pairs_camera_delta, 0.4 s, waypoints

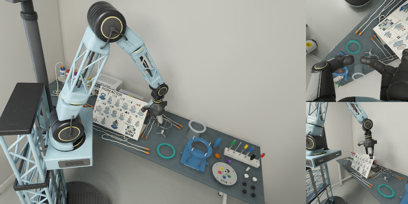R 16 122 1273, -5 73 68, -41 -63 66, 14, tips 0 -20 157, 30 125 157, 0 18 160, -30 124 157. Base. Camera 2015, 17 -76 -62

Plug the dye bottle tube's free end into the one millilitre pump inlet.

position x=-1 y=+0 z=+0 thumb thumb_x=+0 thumb_y=-1 thumb_z=+0 index index_x=+0 index_y=-1 index_z=+0 middle middle_x=+0 middle_y=+0 middle_z=+0 ring ring_x=+0 ring_y=+0 ring_z=+0 | base forward=+0 left=+0 turn_left=+12.8
